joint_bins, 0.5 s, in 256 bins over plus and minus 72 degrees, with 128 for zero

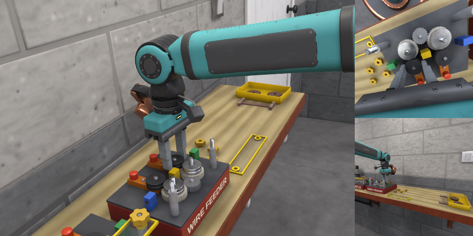R joints 4 -16 115 0 82 7, 484 -34 963, 0 0 -100, 21 98 0, 40. Camera 177 509 1350, 43 -80 -42, -90 -43 -9

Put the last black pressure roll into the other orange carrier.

128 128 128 128 127 128 124
